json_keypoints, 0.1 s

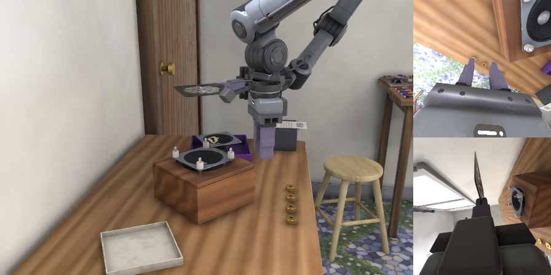R 474 89 257, 63 78 1, 0 1 -100, 1. L 329 341 177, 0 0 -100, 42 -91 0, 35. Base. Camera 219 1211 508, 25 -91 -33, -97 -26 -2
{"right": {"points": [398.6, -5.1, 256.0, 473.6, 88.5, 267.5, 473.7, 88.6, 246.3]}, "left": {"points": [329.4, 340.8, 296.9, 341.1, 315.9, 176.9, 317.7, 366.2, 177.0]}, "base": [0.0, 0.0, 0.000]}

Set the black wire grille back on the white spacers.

{"right": {"points": [405.8, 27.3, 236.7, 466.1, 131.0, 247.2, 466.3, 131.0, 226.8]}, "left": {"points": [286.5, 339.5, 276.9, 307.5, 321.7, 156.9, 265.4, 357.7, 157.0]}}
